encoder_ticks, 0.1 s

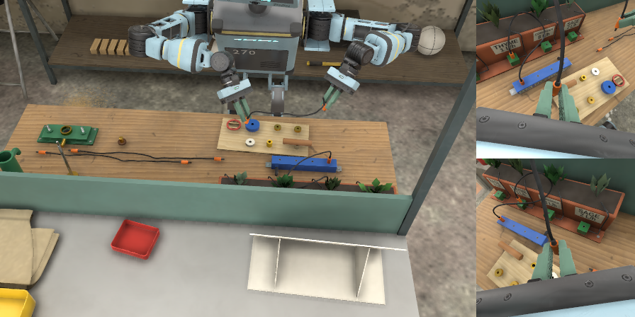R joints 139 31 -96 111 -107 56 51, 557 -11 215, 56 44 -71, 62 -78 1, 12. L joints 134 80 -85 128 -83 58 9, 481 267 225, 54 -48 -69, -66 -75 0, 12. Torso joints 375. Base. Camera 1728 70 1398, -64 -6 -77, -9 100 -1
3626,2402,958,3313,832,2684,2631,12,3568,2957,1082,3501,1107,2703,2153,12,375,0,0,2048

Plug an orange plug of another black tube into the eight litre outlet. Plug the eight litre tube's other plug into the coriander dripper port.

3599,2321,943,3244,751,2652,2688,0,3542,3008,1076,3481,1140,2649,2059,0,376,0,0,2048
